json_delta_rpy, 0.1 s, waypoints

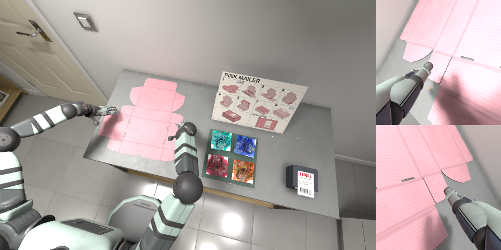R 611 -217 884, -25 -8 -96, 90 33 -27, 25, tips 46 87 62, 22 120 81, 4 129 86, -15 122 82. L 591 238 879, -26 7 -96, -93 24 27, 25, tips 47 -87 63, 22 -120 81, 3 -129 86, -15 -122 82. Base. Camera 290 -317 1819, 38 10 -92, 25 -97 0

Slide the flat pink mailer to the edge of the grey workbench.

{"right": {"position": {"x": 7.0, "y": -4.6, "z": -5.4}, "rotation": {"roll": -0.1, "pitch": -0.1, "yaw": 0.3}, "thumb": {"thumb_x": 0.3, "thumb_y": -0.3, "thumb_z": 0.3}, "index": {"index_x": -0.1, "index_y": 0.1, "index_z": -0.2}, "middle": {"middle_x": 0.1, "middle_y": 0.1, "middle_z": -0.2}, "ring": {"ring_x": 0.0, "ring_y": 0.3, "ring_z": -0.9}}, "left": {"position": {"x": -0.7, "y": -0.9, "z": 0.3}, "grip": 0.30, "thumb": {"thumb_x": 0.2, "thumb_y": -0.4, "thumb_z": 0.3}, "index": {"index_x": -0.1, "index_y": -0.1, "index_z": -0.2}, "middle": {"middle_x": 0.0, "middle_y": -0.1, "middle_z": -0.2}, "ring": {"ring_x": 0.6, "ring_y": 0.8, "ring_z": 0.5}}, "base": {"forward": 0.0, "left": -0.3, "turn_left": 0.0}}
